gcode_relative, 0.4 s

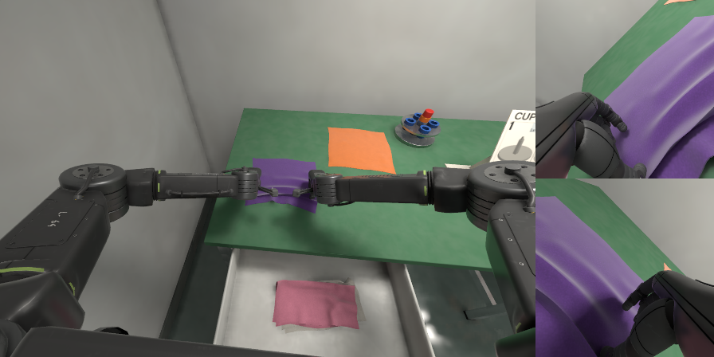R 574 -103 867, 14 0 -99, 99 2 14, 31, tips 12 9 105, 12 69 105, 5 36 62, -8 34 55, -18 33 50. L 570 84 864, 14 0 -99, -99 -2 -14, 28, tips 13 -12 102, 12 -69 105, 5 -37 62, -8 -34 56, -18 -33 50. Base. Head 5 50. Camera 131 7 1440, 64 6 -77, 9 -100 0

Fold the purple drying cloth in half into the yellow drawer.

T1 G91 G1 X0.0 Y0.0 Z0.0 A0.0 B0.0 C0.0 S43.8
T1 M100 (thumb) 1.8 9.3 0.3
T2 G91 G1 X0.0 Y0.0 Z0.0 A0.0 B0.0 C0.0 S40.1
T2 M100 (thumb) 0.1 -2.2 0.4
